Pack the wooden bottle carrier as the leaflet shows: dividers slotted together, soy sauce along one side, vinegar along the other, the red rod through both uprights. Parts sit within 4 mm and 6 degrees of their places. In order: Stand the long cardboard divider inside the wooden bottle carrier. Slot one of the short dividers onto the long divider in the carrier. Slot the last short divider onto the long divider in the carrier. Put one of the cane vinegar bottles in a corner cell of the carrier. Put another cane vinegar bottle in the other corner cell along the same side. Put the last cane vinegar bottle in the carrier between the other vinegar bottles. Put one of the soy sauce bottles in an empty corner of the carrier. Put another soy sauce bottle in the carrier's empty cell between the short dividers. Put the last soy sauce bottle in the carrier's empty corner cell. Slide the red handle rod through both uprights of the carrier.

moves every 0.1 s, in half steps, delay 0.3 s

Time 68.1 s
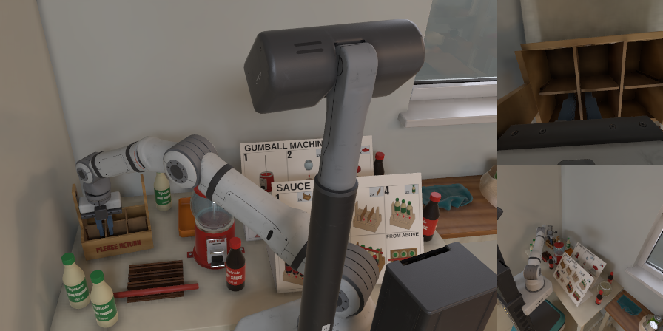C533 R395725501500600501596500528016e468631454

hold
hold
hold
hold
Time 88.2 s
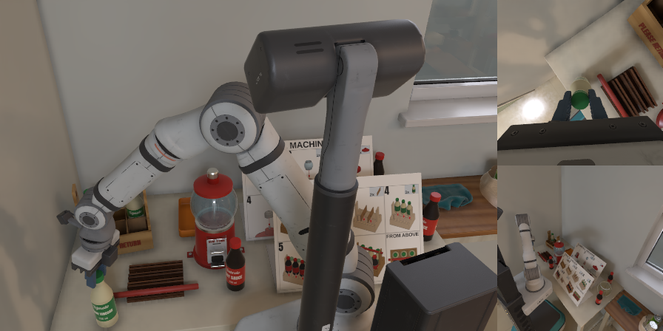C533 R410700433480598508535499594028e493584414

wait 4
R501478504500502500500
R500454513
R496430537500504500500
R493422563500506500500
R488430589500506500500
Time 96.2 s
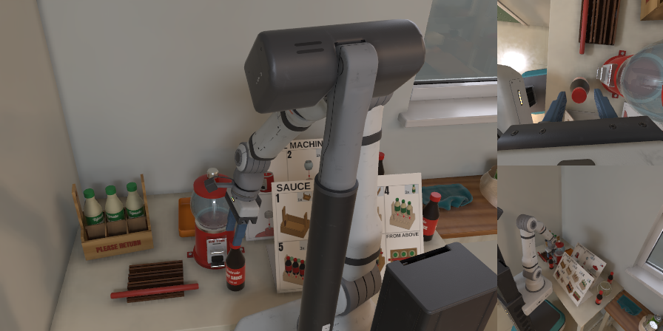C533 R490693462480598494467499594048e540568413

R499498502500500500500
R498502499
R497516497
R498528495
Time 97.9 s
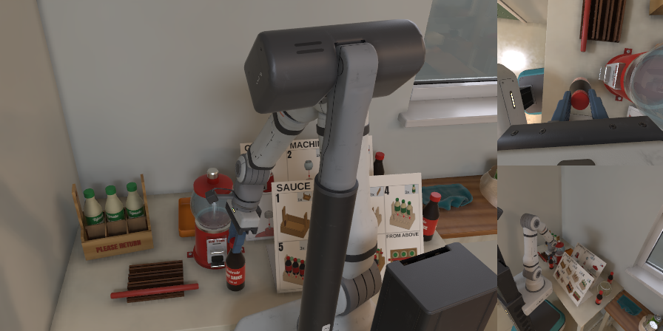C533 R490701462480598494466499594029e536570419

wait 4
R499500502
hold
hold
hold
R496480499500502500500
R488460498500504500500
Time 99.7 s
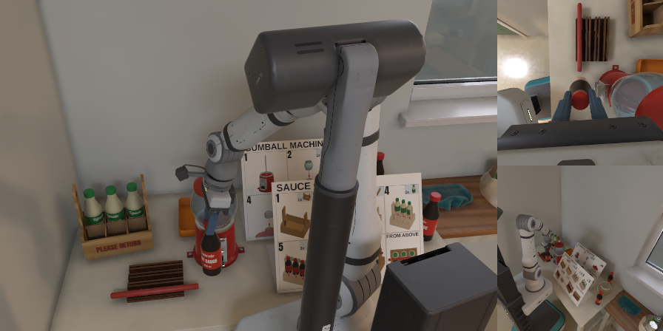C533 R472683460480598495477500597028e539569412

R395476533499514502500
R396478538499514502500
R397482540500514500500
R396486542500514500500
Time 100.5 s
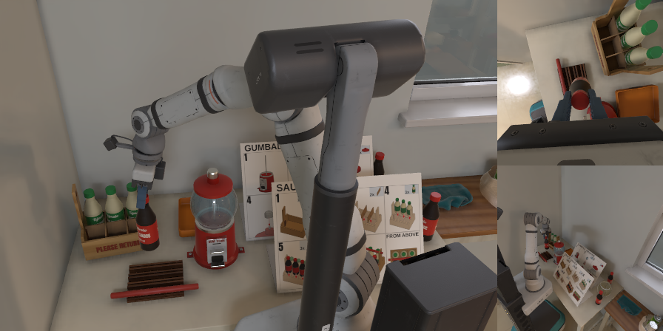C533 R430673474480598499497500600028e514576426

R399494552500514500500
R401498552500514500500
R406508550501514503500
R414518546501514503500
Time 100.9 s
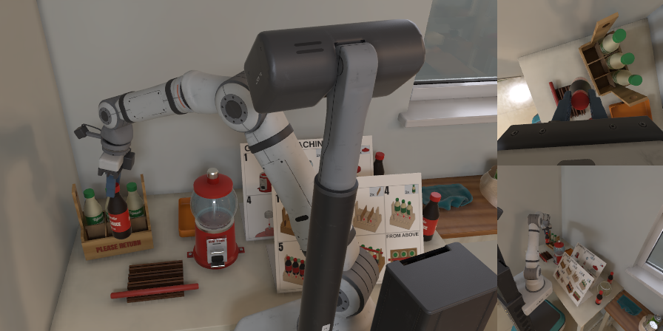C533 R409672484479598502507500600028e499586434

R436524533501510503500
R457526519502506501500
R480516508502504501500
hold
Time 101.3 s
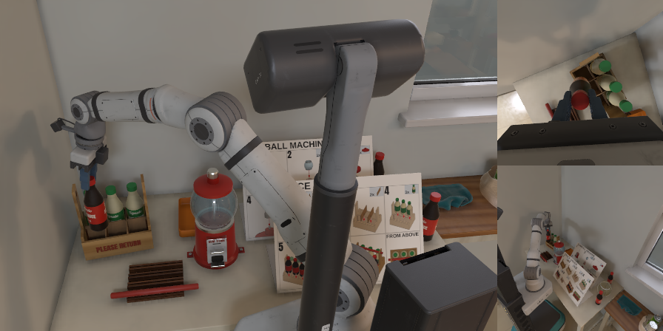C533 R391675494480598504517500599028e483601443

R500496500499500502500
R503496499
hold
hold
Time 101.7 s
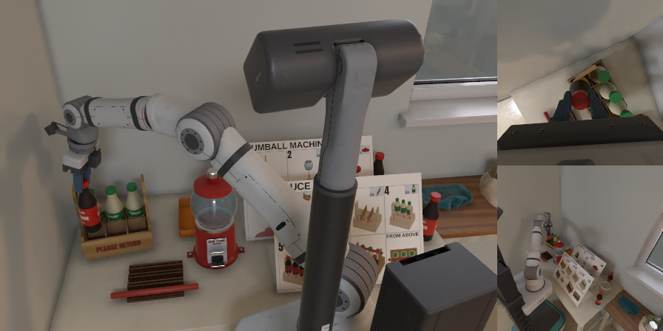C533 R387678496480598505519499598028e478608445

R501504503
R501514503501500498500
R501526503
R500534500
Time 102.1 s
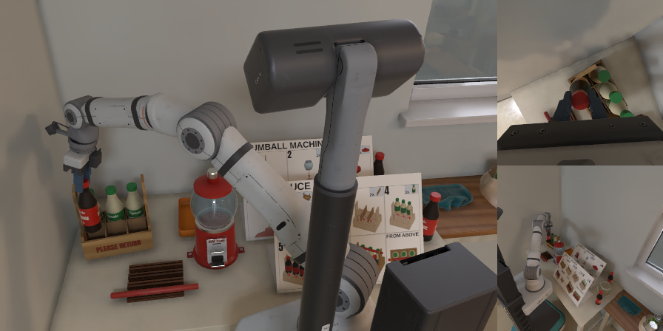C533 R387678496479598505519499598028e478608445

R500544500
R502552501
R502554501
R503550499
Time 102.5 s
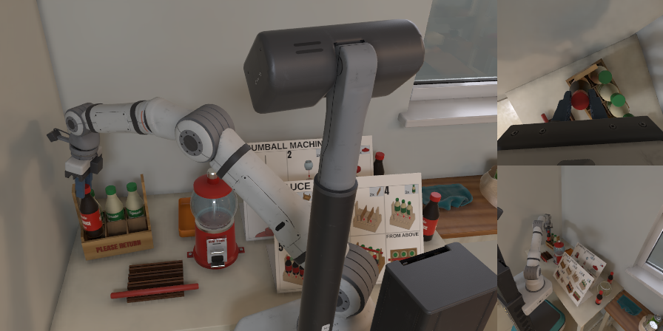C533 R387684496480598505519499598028e477609446

R501538498
R501524498
R501510498
R501504498500500500512
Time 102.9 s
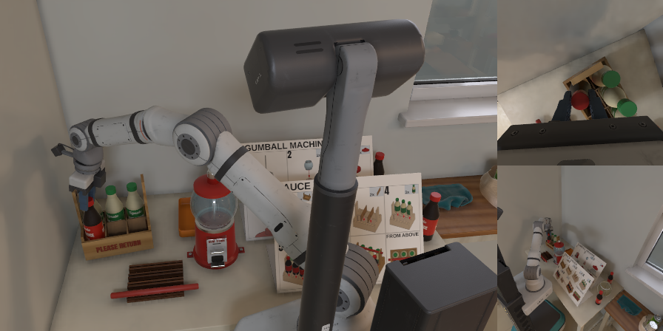C533 R387695497480598505519499598028e476612447

R500500500
hold
hold
hold
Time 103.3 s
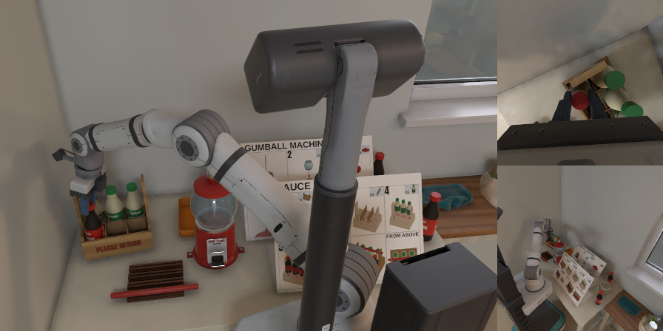C533 R387698496480598505519499598028e475613447

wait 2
R501478498
R504456501500500500508
R518436509
R540434518500502500500
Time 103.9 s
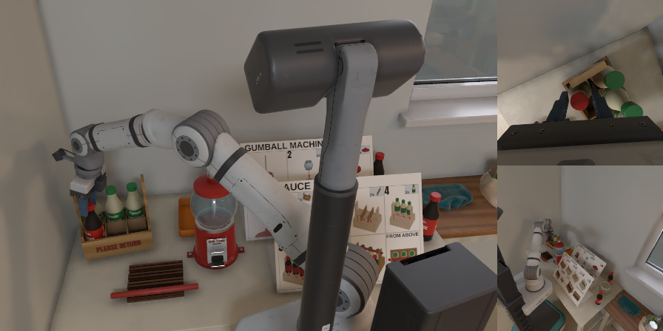C533 R387698496480598505519499598040e475613447

R569440528
R594452535500504500500
R606462535500504500500
R610468532500504500500
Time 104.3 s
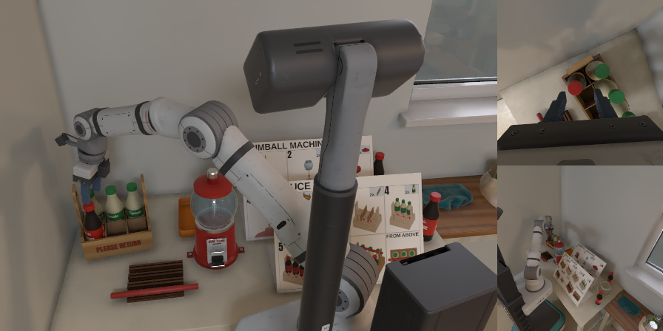C533 R392686499480598505520499598048e479608447

R611474533500504500500
R613476533500504500500
R613476533500504500500
R610474532499506497500
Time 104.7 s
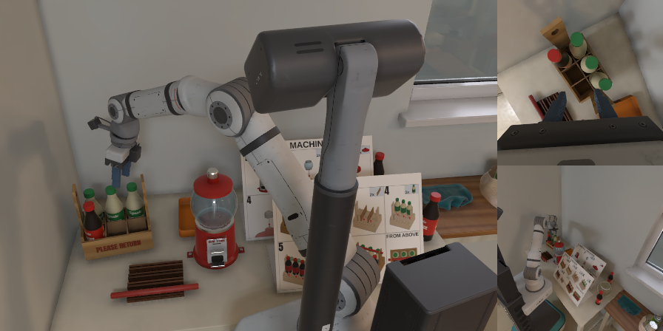C533 R414678505479598506522499598048e493595446

R610474532
R611476533501504498500
R611476533500504500500
R612476531500504500500
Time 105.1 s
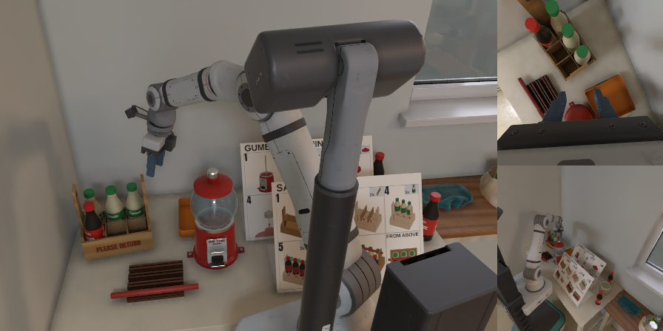C533 R437673512480598506525499597048e507585445

R611476533500504500500
R611476533501504498500
R611476533501506498500
R609478534
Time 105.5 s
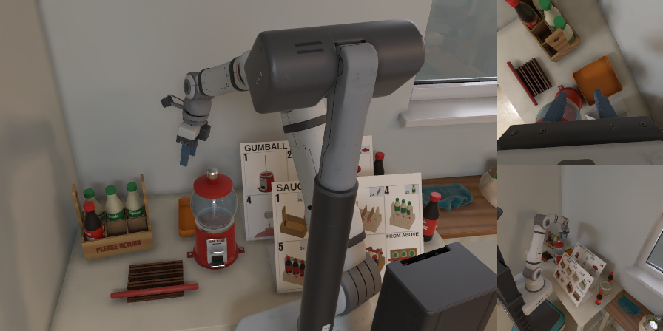C533 R460668518480598507528499596048e520580442

R611478535500504500500
R611480535500504500500
R611480533500504500500
R611482535501504498500
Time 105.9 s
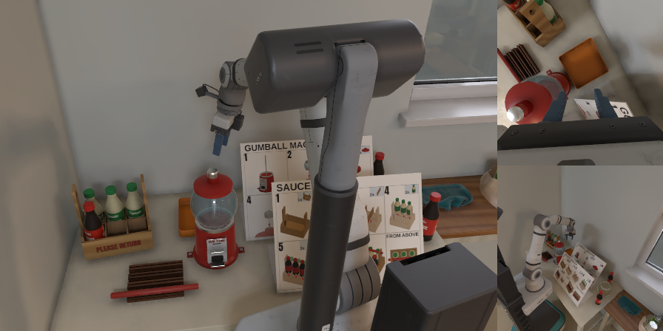C533 R483664525480598507531499595048e530576440

R613484535501506498500
R612484537
R610484537500504500500
R610486537500504500500
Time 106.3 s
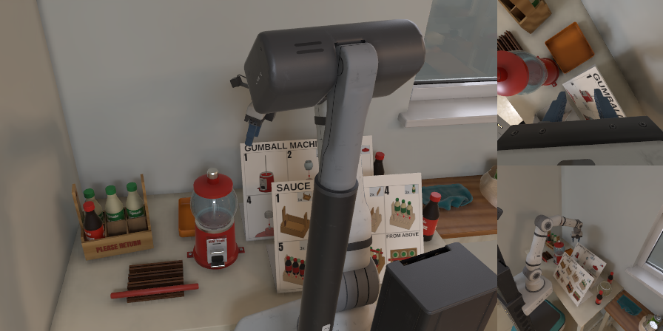C533 R506660531480598508533499594048e537575440

R613490535499506497500
R612490537
R612490537501504498500
R612492537500504500500
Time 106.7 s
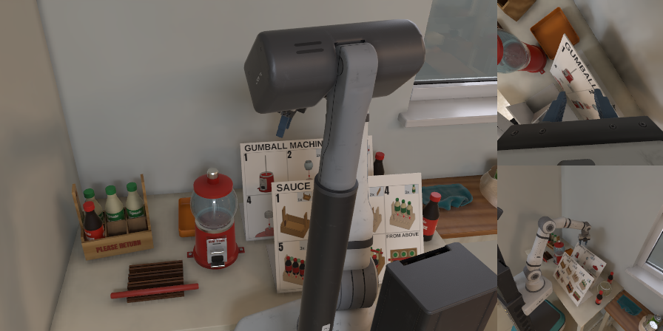C533 R529657538480598508536499593048e544576443

R612494537500504500500
R611496539500504500500
R611496539501506498500
R611496539
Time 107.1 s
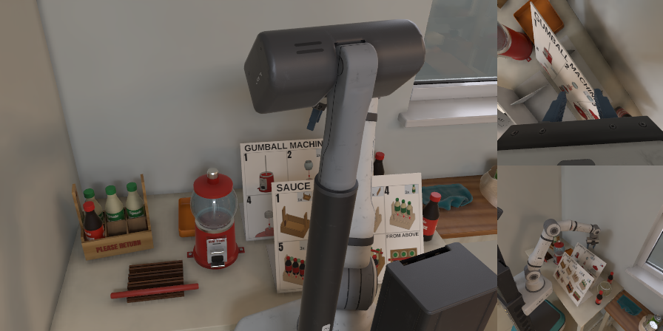C533 R552655545481598508539500592048e551579449

R611498539500504500500
R611500539500504500500
R613502542502506501500
R611504541
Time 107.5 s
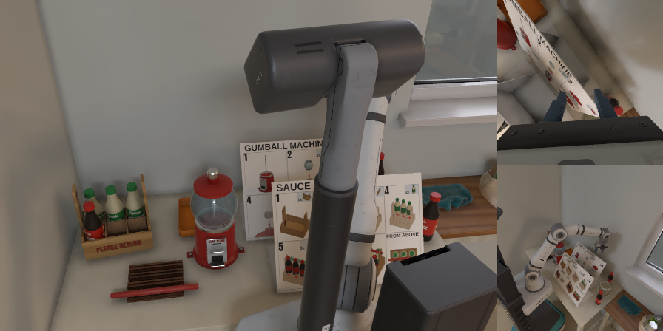C533 R575654553481598509542500591048e560584457

R611512541501504498500
R606524542501504498500
R590548538500504500500
R570572535500504500500
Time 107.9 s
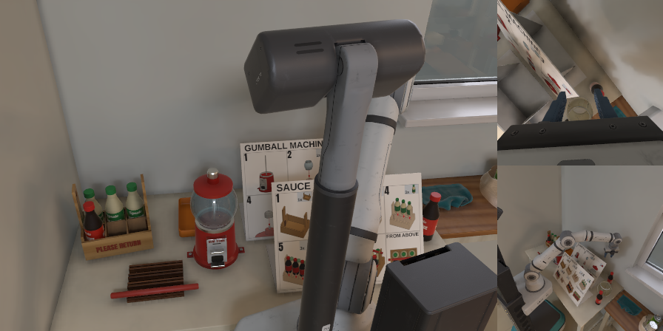C533 R598655561481598510544500590048e572594468

R541594527500504500500
R514606520501506498500
R494610511
R485606507501504498500
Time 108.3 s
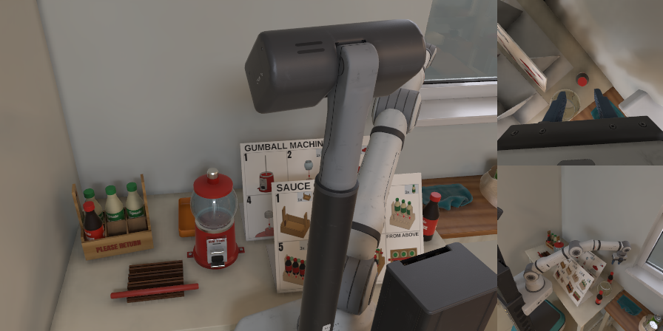C533 R615666568482598510547500588048e583611478

R483586507
R486560504500502500500
R491530501
hold
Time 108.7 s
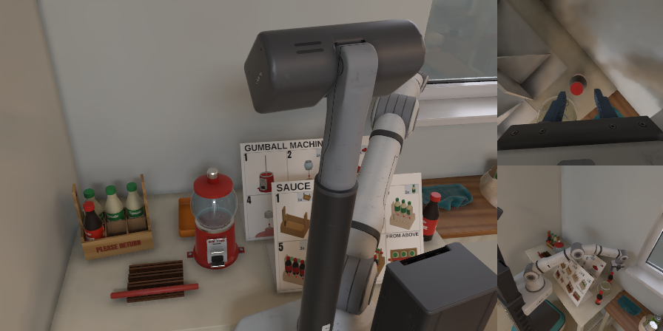C533 R614688571482598510550500587048e584616481

hold
hold
hold
hold
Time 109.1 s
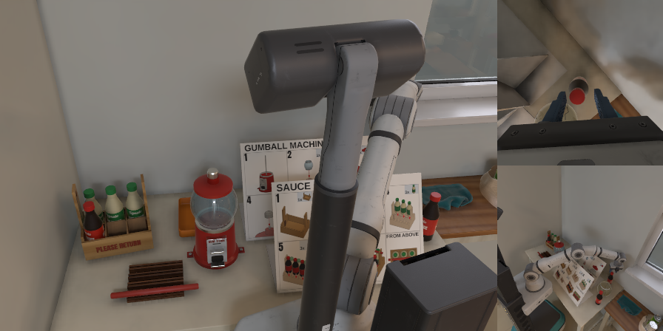C533 R612694571482598510550500587048e584617482

R498514495502502501500
R497526490
R499532491
R499528496
R501518498
R500506500
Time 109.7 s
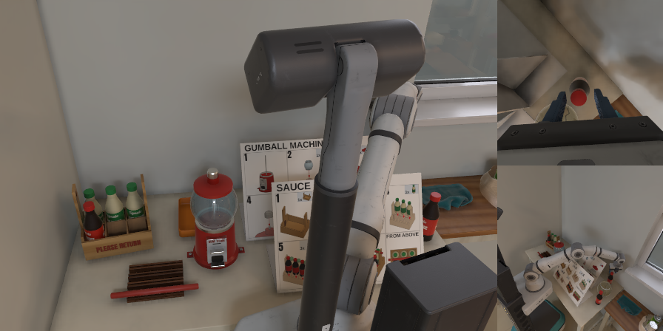C533 R612697570482598511551499586048e584616482

hold
R500500500500500500460
R500500500500500500460
R500500500500500500460
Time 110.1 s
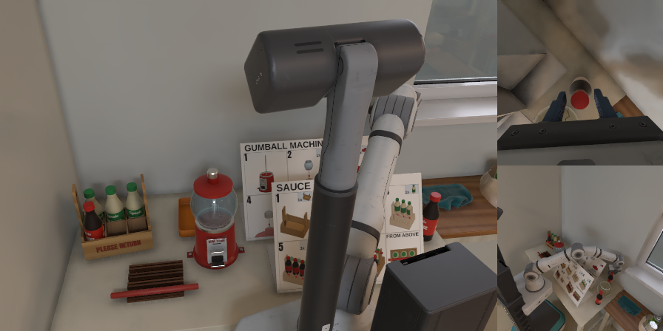C533 R612700570482598511551499586048e584617482

R500500500500500500460
hold
hold
hold
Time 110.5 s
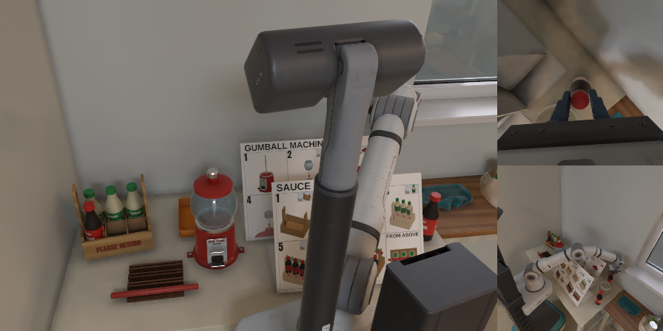C533 R612700570482598511551499586029e584617482

hold
R501476498
R501450498
R503414497
R505392493
R505380493
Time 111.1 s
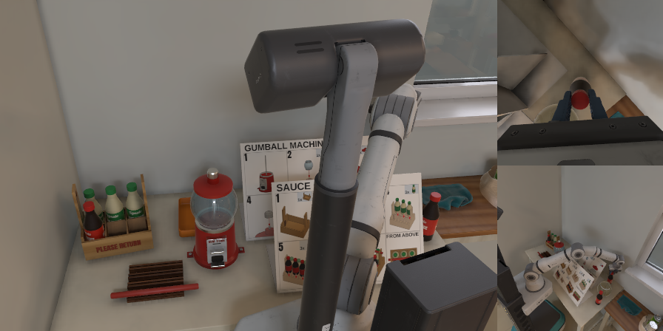C533 R612698570482598511551499586028e584617482

R503378491
R501378490
R498378487
R496380482
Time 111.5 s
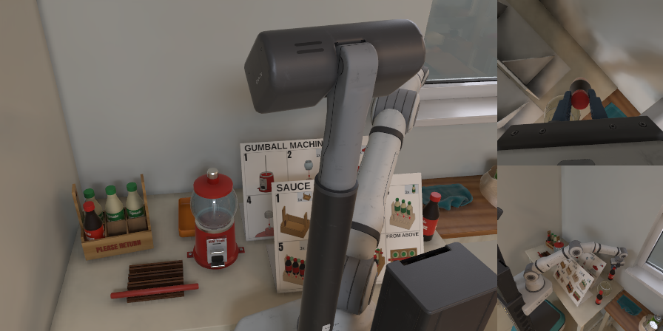C533 R613677568482598511551499586028e583611479

R493382478
R488384473
R482386466
R473390457
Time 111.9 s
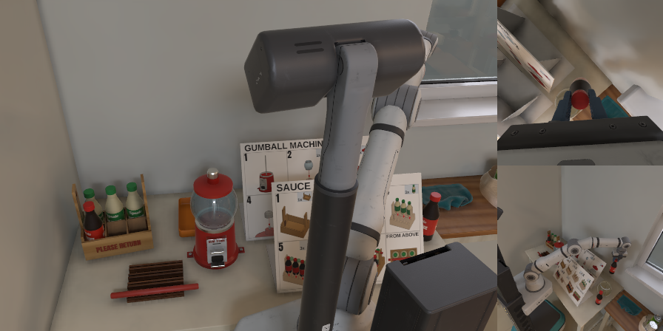C533 R612652565482598511551499586028e582607476

R465396448
R456408438
R449422427
R438440417
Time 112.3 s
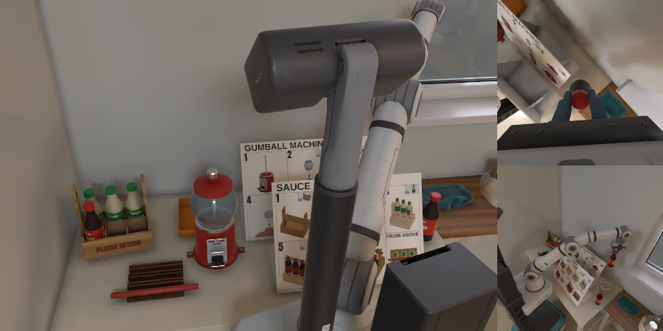C533 R608630558482598511551499586028e580602472

R431456412
R423474412
R418486414
R411492420
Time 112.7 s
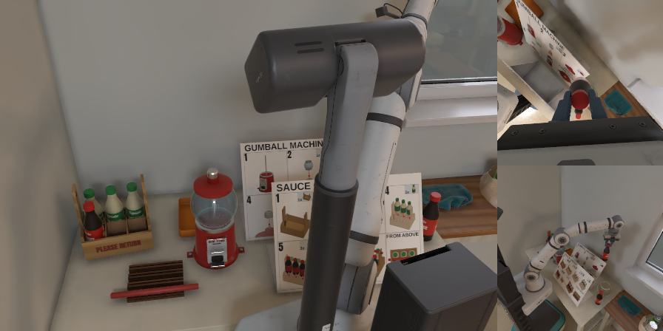C533 R597616543482598512551499586028e571587457

R408494425
R402496434
R396498440
R391498447
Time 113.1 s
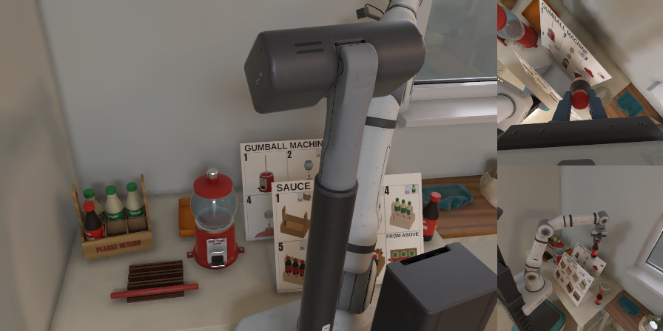C533 R579613526482598512551499586028e559574436

R392500452
R390502457500496500500
R388502463500494500500
R384504468499492502500
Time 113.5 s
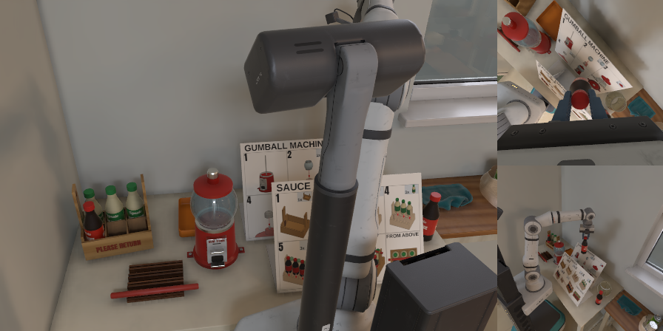C533 R558613515483598512551499586028e550569419

R383504470499490502500
R384506474499490502500
R383506478499490502500
R381506482499490502500
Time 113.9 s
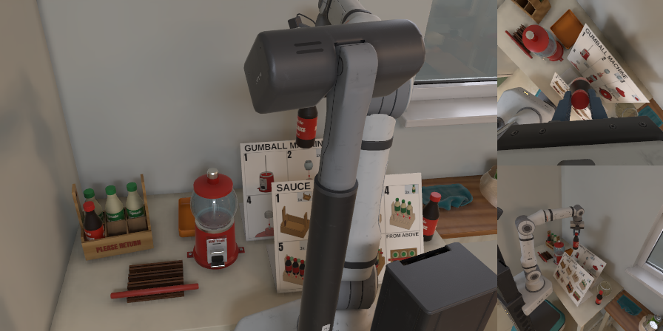C533 R534615508482598511547499588028e547568409

R381508482500490500500
R380508485502490501500
R381508488499490502500
R380508492499492502500
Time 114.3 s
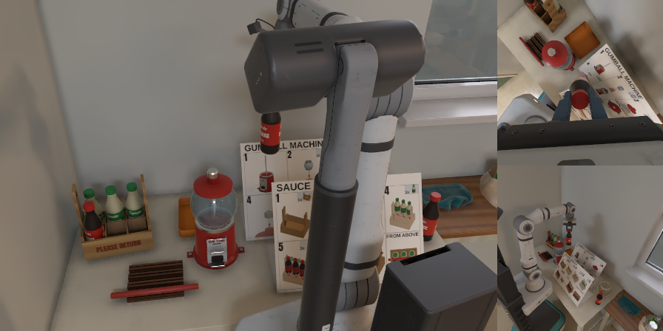C533 R511616503481598510541499591028e546568407

R380510492
R380510492
R380510492
R379510494
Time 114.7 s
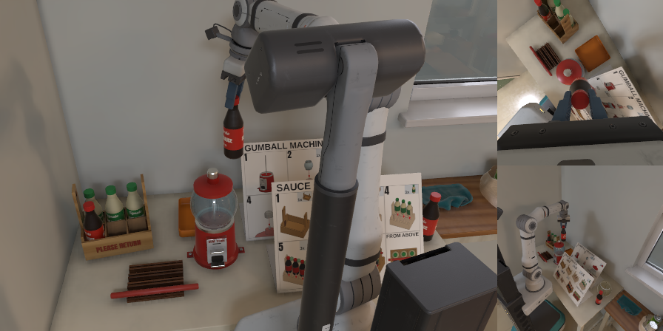C533 R486619501480598509536499593028e543568413

R378510491
R380508492
R380510492
R379514494
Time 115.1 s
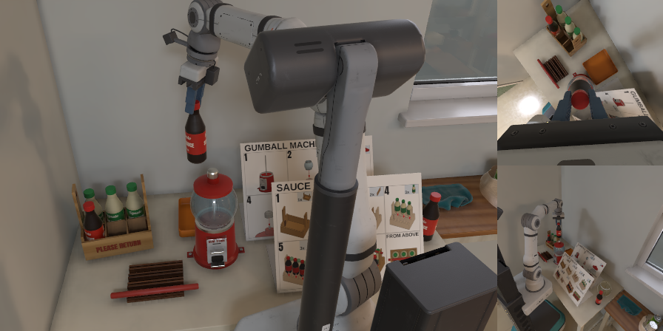C533 R462621499480598509536499593028e534570420

R379520494500500500500
R386532494
R391544496
R401560499
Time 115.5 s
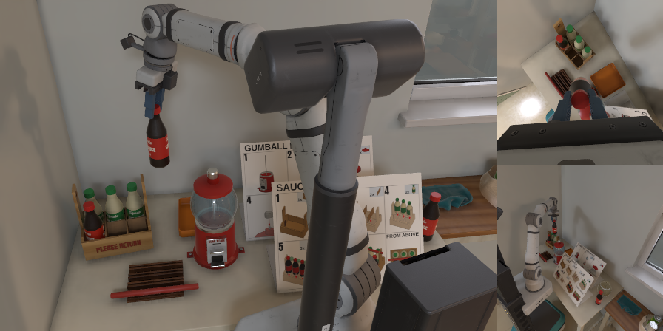C533 R438624497480598509536499593028e520575429

R411574501
R427590504
R440598507
R459608509
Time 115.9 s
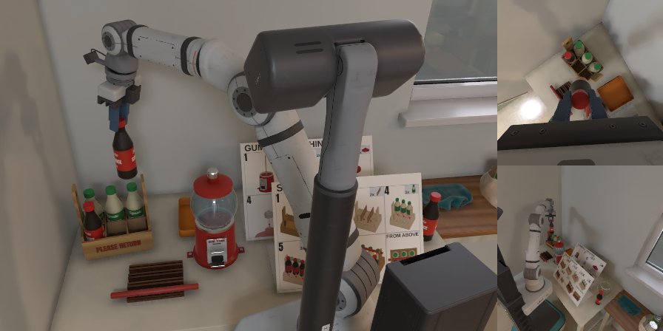C533 R416634497480598509536499593028e504583436

R471612511
R483612511
R490608511
R495588509
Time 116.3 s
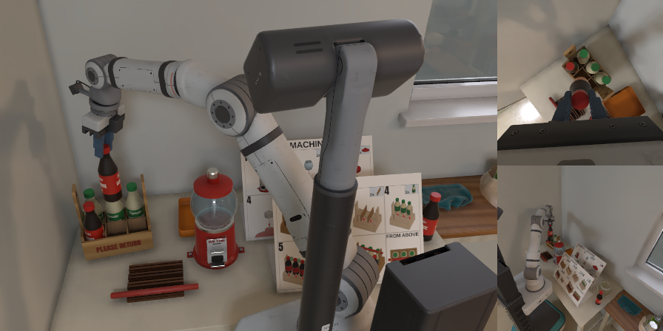C533 R405655498480598509536499593028e494591440

R497560508
R501528504
R502508501
hold
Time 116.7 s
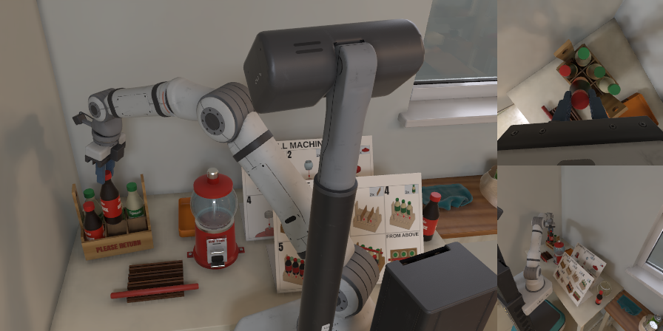C533 R402675500480598509535499593028e489596443

hold
hold
hold
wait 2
R501496498
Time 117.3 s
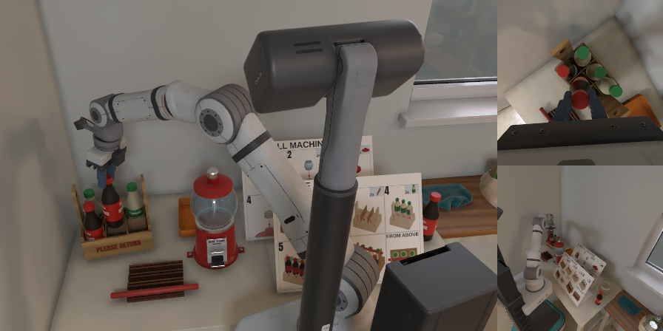C533 R402678501480598509535499593028e488597444

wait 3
R502506501
R502514501
R502526501
R500532500
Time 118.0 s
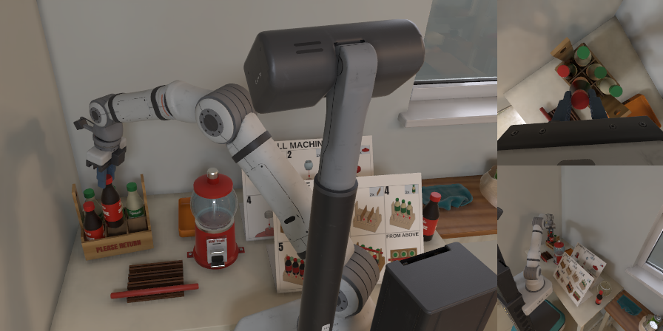C533 R402678501480598509535499593028e488597444

R501544498
R501554498
R501556498
R503550499
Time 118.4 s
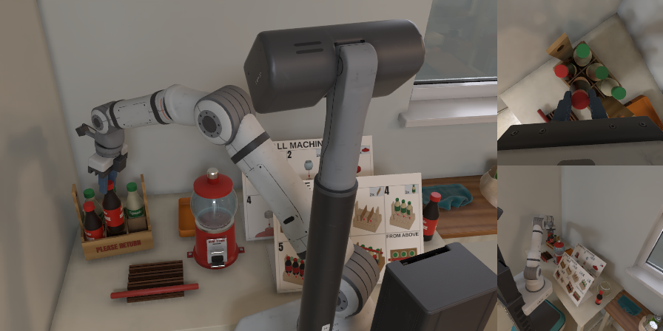C533 R402684501480598509535499593028e488598445

R503538499
R502524501
R500512500
R500506500500500500512
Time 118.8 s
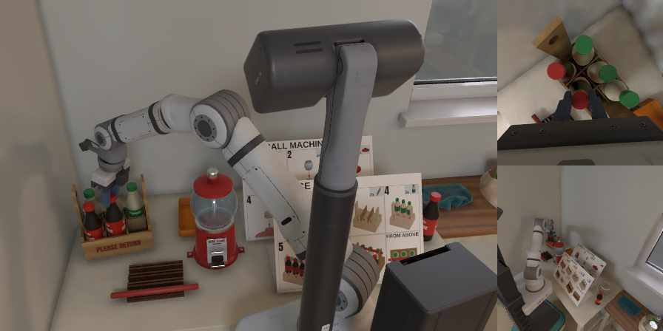C533 R402695501480598509535499594028e485601446

hold
hold
hold
hold
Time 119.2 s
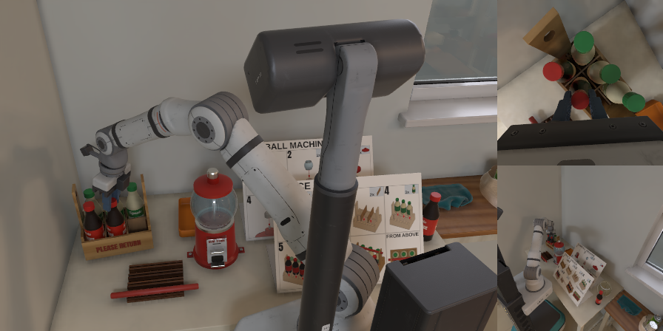C533 R402698501480598509535499594028e484603447

hold
R500478500
R502456501500500500508
R513434505
R528426510
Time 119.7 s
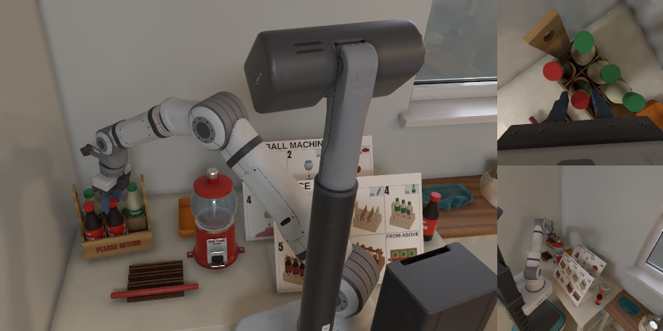C533 R402698501480598509535499594040e484603447

R555428519
R579436528
R596450536
R603462538
